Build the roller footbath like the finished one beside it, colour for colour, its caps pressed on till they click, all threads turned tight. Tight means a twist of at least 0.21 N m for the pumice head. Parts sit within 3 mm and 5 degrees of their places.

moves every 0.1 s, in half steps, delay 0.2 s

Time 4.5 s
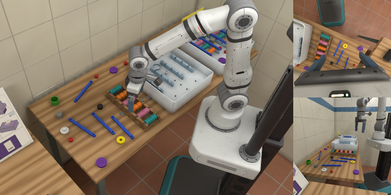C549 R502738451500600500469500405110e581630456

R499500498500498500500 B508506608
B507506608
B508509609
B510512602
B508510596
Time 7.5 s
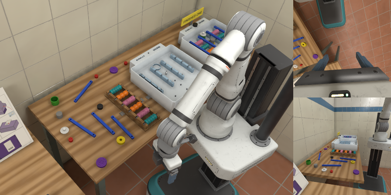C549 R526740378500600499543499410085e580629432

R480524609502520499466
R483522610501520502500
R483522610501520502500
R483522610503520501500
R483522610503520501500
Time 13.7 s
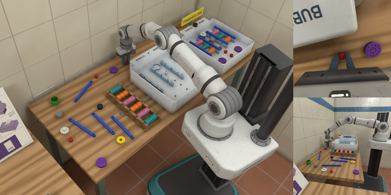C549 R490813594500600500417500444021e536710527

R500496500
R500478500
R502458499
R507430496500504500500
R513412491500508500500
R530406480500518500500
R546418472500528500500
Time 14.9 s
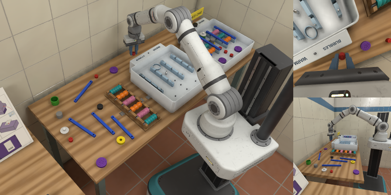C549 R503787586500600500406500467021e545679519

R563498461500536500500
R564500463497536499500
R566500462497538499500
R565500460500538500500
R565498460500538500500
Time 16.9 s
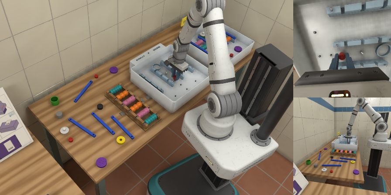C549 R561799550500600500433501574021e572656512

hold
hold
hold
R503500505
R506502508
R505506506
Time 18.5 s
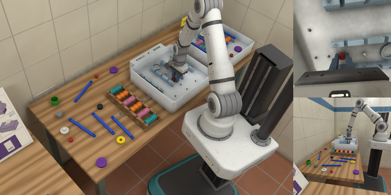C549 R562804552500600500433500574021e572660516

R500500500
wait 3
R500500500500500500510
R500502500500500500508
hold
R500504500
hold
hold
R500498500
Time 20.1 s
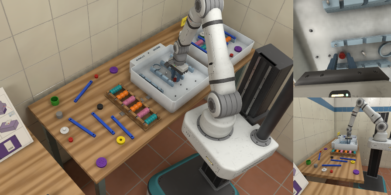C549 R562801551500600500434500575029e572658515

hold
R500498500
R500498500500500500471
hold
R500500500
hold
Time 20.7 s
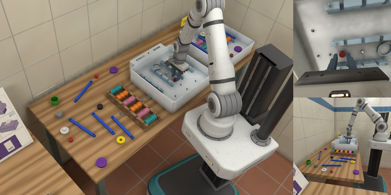C549 R562800551500600500434500575029e573657514

hold
hold
hold
R500506500
R500512500
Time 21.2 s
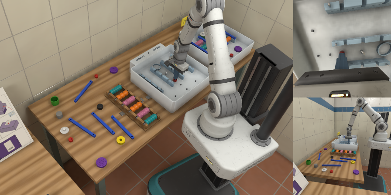C549 R562800551500600500434500575000e573657514

R500516500
R500518500
R500524500
R500530500
R500532500
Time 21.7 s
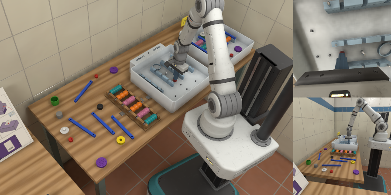C549 R562801551500600500434500575000e572658515

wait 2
R500512500
R500488500
R494448496
R485414488500500500538
R460418471
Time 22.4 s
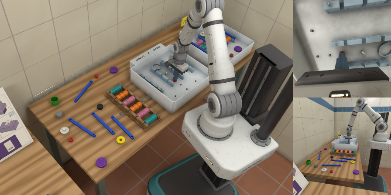C549 R562800552500600500434500575000e573657514

R434442455
R416472442500498500500
R411490436
R409500437
R407502438
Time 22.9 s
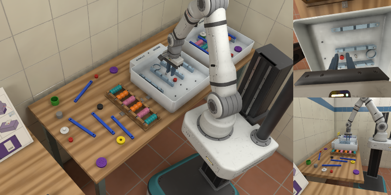C549 R549784543500600500433500575027e569646498

R408500435
R408500435
R408500435
R406502436
R408500435
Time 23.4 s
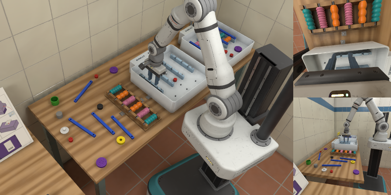C549 R525783526500600500433500574038e556645489

R408500435
R408500435
R408502435
R409500437500498500500
R407500438
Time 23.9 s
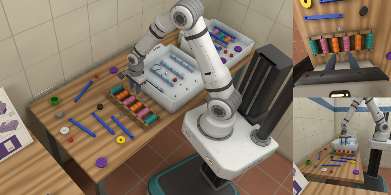C549 R500783509500600500433500574038e543648479

R408500435
R408500435
R409500437
R409500437
R408500435
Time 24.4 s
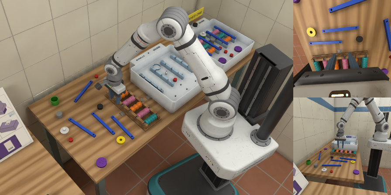C549 R476784491501600501433500574038e530653470

R408500435
R409502437
R409504437
R409510437498498501500
R411518436
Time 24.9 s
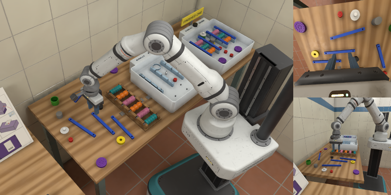C549 R451784475501600501433500574038e518662460

R415536440
R422552445
R441568460
R462574475
R483560489
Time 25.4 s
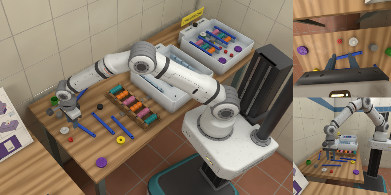C549 R428791459501600500432501573038e505680452

R495540496
R500522500
R501512502
R501506502
hold
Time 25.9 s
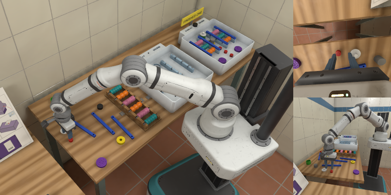C549 R423804455500600500432500573038e499693450

hold
R500500500
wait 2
R513510491
R522522482
R517528485
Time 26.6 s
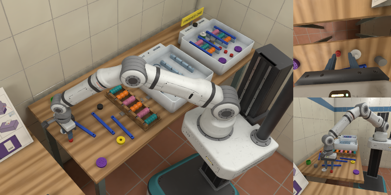C549 R423806455500600500432500573038e499693450

R506528495
R501522502
R500512500
R500504500
hold
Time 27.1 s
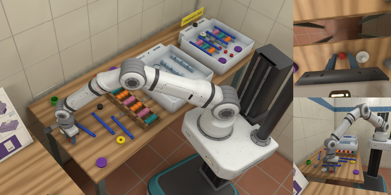C549 R426812452500600500432500573038e498695449

R501500502500500500462
hold
R500498500
hold
hold
hold
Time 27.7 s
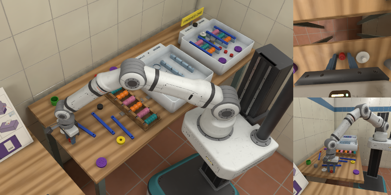C549 R426812453500600500432500573029e498695449

R500496500
R501480502
R504458503
R514430509
R526414516
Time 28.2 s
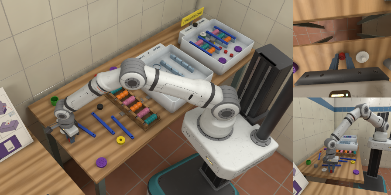C549 R426811452500600500432500573021e498694449

R547416530
R566430540
R580448551
R587464556
R591480559
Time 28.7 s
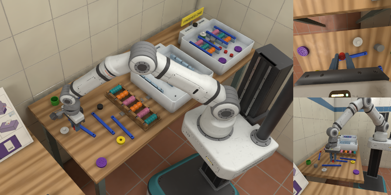C549 R436792458500600500432500573021e508675452

R592490561
R594496560
R594498560
R594500560
R594500560
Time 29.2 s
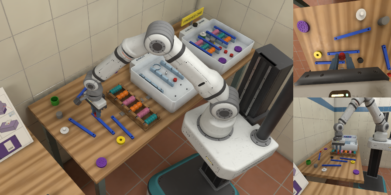C549 R460786474500600500432500573021e521659461

R594500560
R594500560
R594500560
R594500560
R592498561
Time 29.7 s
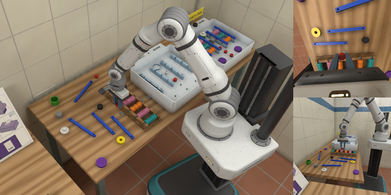C549 R485786489500600500432500573021e533651470

R594498560
R594500560
R594500560
R592500561
R592500561
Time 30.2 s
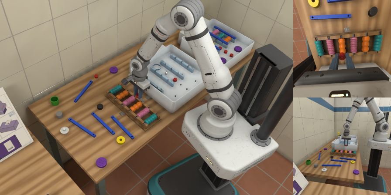C549 R510786505500600499432500573021e546646479

R594500560
R594498560
R594500560
R592500561
R593500562
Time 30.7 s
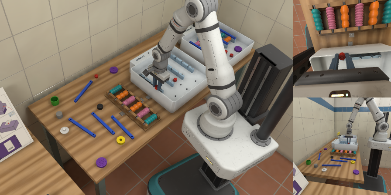C549 R535786521500600499432500573021e559644489

R593500562
R592506561
R587516556
R566540545
R541562531
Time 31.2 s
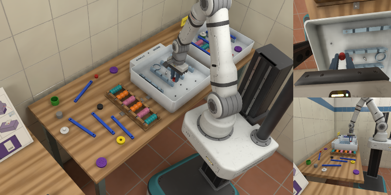C549 R560787536500600500432500573021e573645498

R516558514
R505538504
R500520500501500502500
R500512500
hold
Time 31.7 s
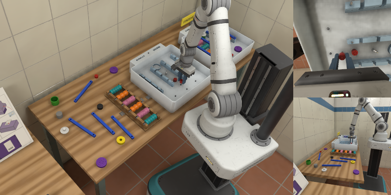C549 R570799543501600500432501573021e577653511

R500502500
hold
hold
R498506501
R498510501
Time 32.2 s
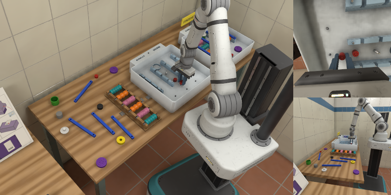C549 R570800543500600500432500573021e577654512

R500512500
R500512500
R500512500
R500510500
R500506500
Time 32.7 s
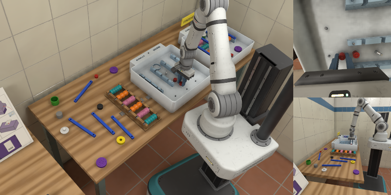C549 R570803543500600500432500573021e577656514

hold
hold
R500502500
R500502500500500500510
R500502500500500500508
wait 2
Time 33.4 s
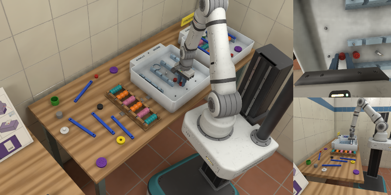C549 R570803543500600500432500573022e576657514

R500496500
R500488500
R500480500
R500480500
R500488500
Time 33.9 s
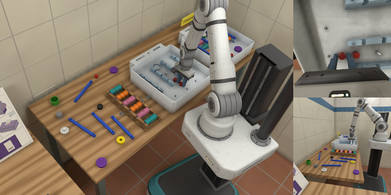C549 R570803543500600500432500573029e576656514

R500494500
hold
hold
R500500500500500500471
hold
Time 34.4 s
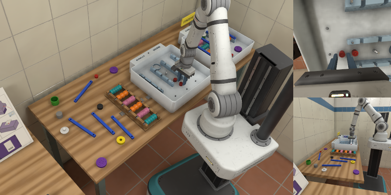C549 R570800543500600500432500573029e577654512

hold
hold
hold
hold
hold
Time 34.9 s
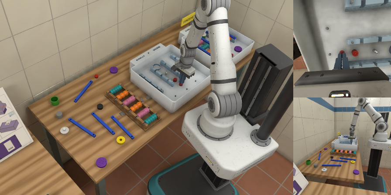C549 R570800543500600500432500573000e577654512

R500506500
R500512500
R500516500
R500518500
R499524498
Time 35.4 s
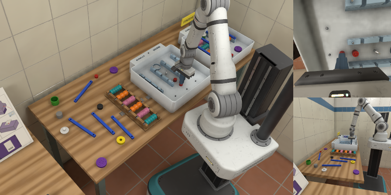C549 R570801543500600500432500573000e577655513

R499528498
R499530498
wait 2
R499510498
R499488498
R494450501
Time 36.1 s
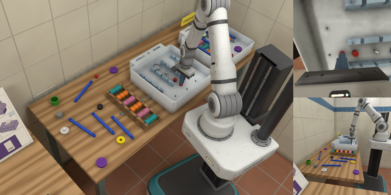C549 R570801543500600500432499573000e577655513

R484418504500500500540
R456428516500504500540
R426456527500506500540
R406480535500506500540
R399494536500508500540
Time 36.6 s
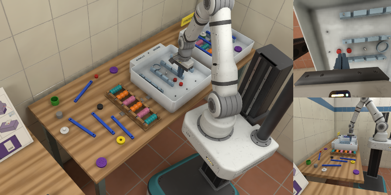C549 R564787545500600500433500574006e577647503

R398500534500508500540
R397502535500508500538
R397500535500508500500
R399500536501508502500
R399500536501508502500
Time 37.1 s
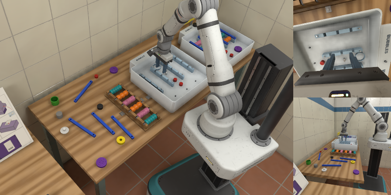C549 R537786555501600500439501579051e563652505

R399500536501508502500
R397500535500506500500
R398502537500506500500
R399502536501508502500
R399502536501508502500
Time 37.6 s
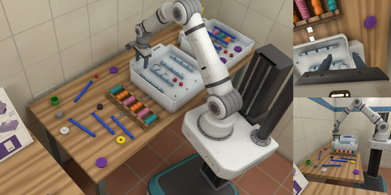C549 R510786565501600500444501583066e550663508

R398504534501508502500
R399512536501508502500
R406532532500506500500
R420552528500506500500
R445568519
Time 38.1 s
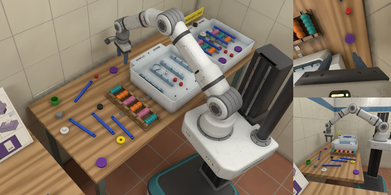C549 R483787574500600500450500587066e536680513

R470572511501502502500
R488556506
R496536502
R500518500
R502510499
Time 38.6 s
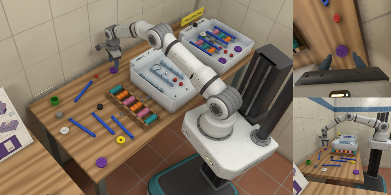C549 R472803578500600500453500588066e527701517

R501504502
R500502500
hold
R500500500
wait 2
R499512498
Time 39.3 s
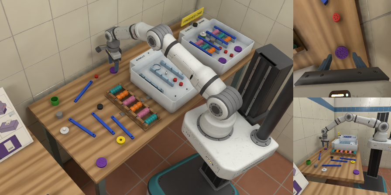C549 R473805578500600500453500588066e527703517

R498522496
R498528496
R501526497
R502520499
R500512500
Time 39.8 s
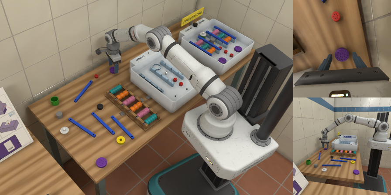C549 R472810578500600500453500588066e527705518

hold
hold
R500500500500500500460
R500500500500500500460
R500500500500500500460
R500500500500500500460
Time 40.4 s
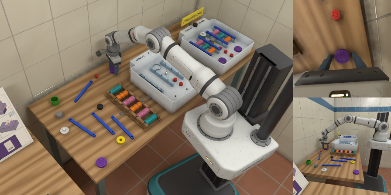C549 R472812578500600500453500588066e526707518

R500500500500500500460
R500500500500500500490
R500496500500500500490
R501480502500500500490
R503458501
